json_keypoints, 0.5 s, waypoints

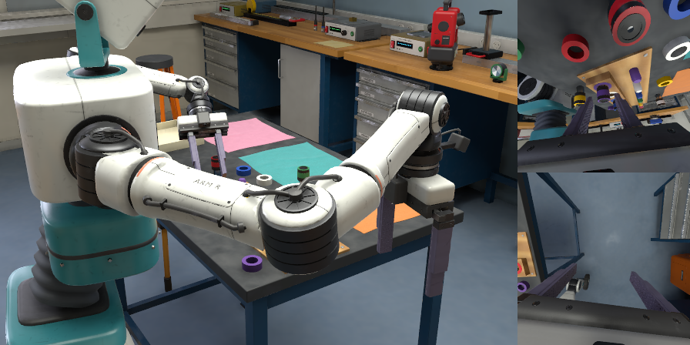R 485 -355 115, 0 0 -100, 0 -100 0, 128. L 348 305 43, -9 -76 -65, 99 -12 0, 52. Base. Camera -26 -1048 628, 32 86 -39, 93 -35 -2
{"right": {"points": [484.8, -354.7, 235.1, 484.9, -280.7, 115.1, 484.8, -428.7, 115.1]}, "left": {"points": [359.0, 396.0, 121.0, 383.7, 300.7, 43.5, 312.6, 309.2, 43.4]}, "base": [0.0, 0.0, 0.000]}

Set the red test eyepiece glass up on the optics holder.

{"right": {"points": [485.0, -354.6, 235.1, 485.1, -280.6, 115.1, 485.0, -428.6, 115.1]}, "left": {"points": [385.0, 412.6, 209.3, 396.5, 338.5, 108.5, 333.2, 377.1, 100.5]}}
